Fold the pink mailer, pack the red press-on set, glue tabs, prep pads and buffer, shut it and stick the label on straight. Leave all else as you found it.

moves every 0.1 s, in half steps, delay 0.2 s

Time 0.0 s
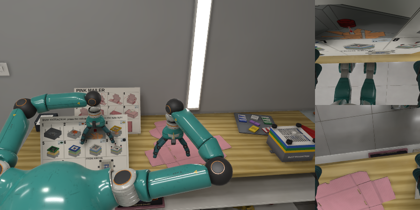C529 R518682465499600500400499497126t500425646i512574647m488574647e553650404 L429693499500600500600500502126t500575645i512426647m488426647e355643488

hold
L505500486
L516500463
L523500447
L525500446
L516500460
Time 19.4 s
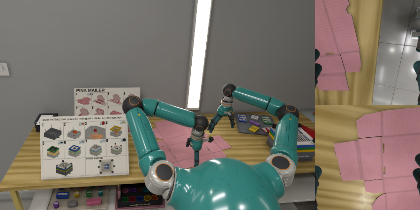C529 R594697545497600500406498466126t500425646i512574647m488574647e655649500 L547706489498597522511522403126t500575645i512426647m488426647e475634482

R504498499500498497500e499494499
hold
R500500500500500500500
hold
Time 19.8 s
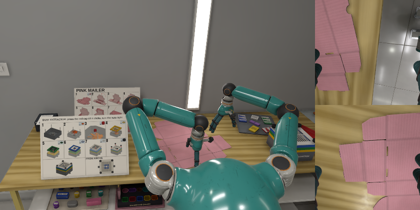C529 R595697544500600500407500464126t500425646i512574647m488574647e655648500 L547706489498597522511522403126t500575645i512426647m488426647e475634482

hold
R482522510 L500508500t500496500i500504500m500504500
R461546520 L500516500t500488500i500512500m500512500
R447564529 L500526500t500488500i500512500m500512500
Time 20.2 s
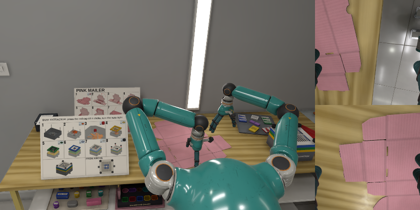C529 R593698545500600500407500464126t500425646i512574647m488574647e653648501 L548707489498597522511523403126t500574646i512427647m488427647e475634482

R440570533 L500530500t500490500i500511500m500511500
R437574533 L500534500t500493500i500511500m500511500
R437572533e430532526 L499536499t500494500i500504500m500504500
R444564529 L499534499t500495500i500504500m500504500
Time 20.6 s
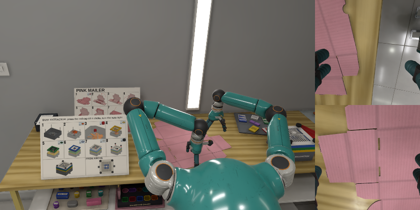C529 R582711551500600499407500464126t500425646i512574647m488574647e645654506 L548712489498597522511522403104t500562646i512440647m488440647e476636484

R455552523 L500532500t500501500i500502500m500502500
R476532513 L500526500t500490501i500513500m500513500
L500520500t500498500i500502500m500502500
Lt500494500i500504500m500504500
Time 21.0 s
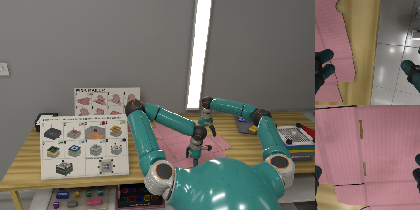C529 R571724557500600499407500465126t500425646i512574647m488574647e630662510 L547720489498597522511522403092t500556646i512448647m488448647e477641487

Lt500502499i500495500m500495500
R499500499 L500500500
hold
R499504501
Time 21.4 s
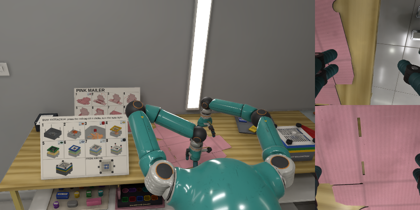C529 R571724557500600500407500465126t500425646i512574647m488574647e630662510 L547721489498597522511522403087t500553646i512449647m488449647e478642487

R496522504
R493542504501498501500
R493544504
R496532504
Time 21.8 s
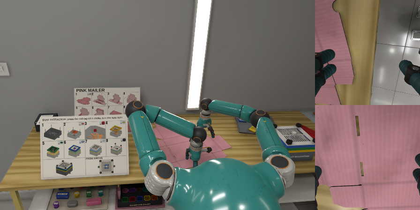C529 R570729558499600500407499464126t500425646i512574647m488574647e629665511 L547721489498597522511522403090t500554646i512447647m488447647e477642487

R499526501
R499522499
R500514500
R501512499500500500500
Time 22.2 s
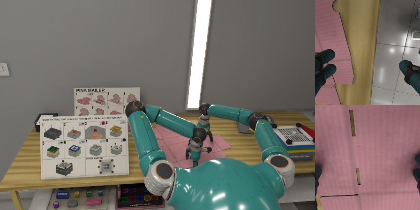C529 R569734558499600500407499464126t500425646i512574647m488574647e628667511 L547721489498597522511522403090t500554646i512447647m488447647e478642487

hold
hold
R504510479500504500500 L500504500501500501500
R508510457500508500500e531490497 L500510500
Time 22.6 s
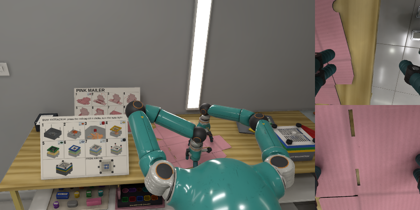C529 R569734558498600501407498464126t500424645i512574647m488574647e629668511 L547721488498597522511522403090t500554646i512447647m488447647e478642487

R512510439499512499500 L501514499
R513510426499516499500t500502501 L501514499503502500500
R515510419499516499500 L501516499504502501500
R514510416497516500500 L500520497504500501500
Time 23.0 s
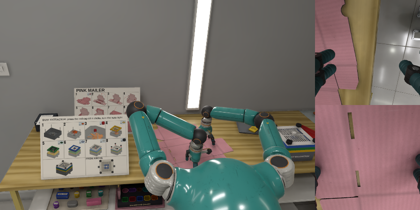C529 R571734548497600502404498472126t500424645i512574646m488574646e637665509 L547724488498597524510524403090t500554646i512447647m488447647e479643488

R516510418497516500500e537486488 L500518497
R515510422496514499500t500503501 L501516499503500500500
R512508431496512499500 L501514499
R511508443497512500500 L500512500
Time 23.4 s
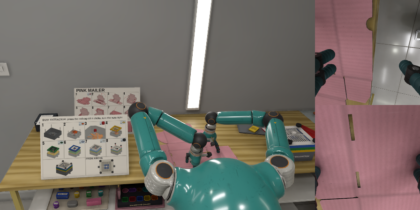C529 R574735533498600502402498483126t500424645i512575646m488574646e644663507 L548727488497597526510526404090t500554646i512447647m488447647e480645489

R507508465i500498501 L500506500
L500502500503500500500
R503508491t500503502m500498501
L500500500500500500500
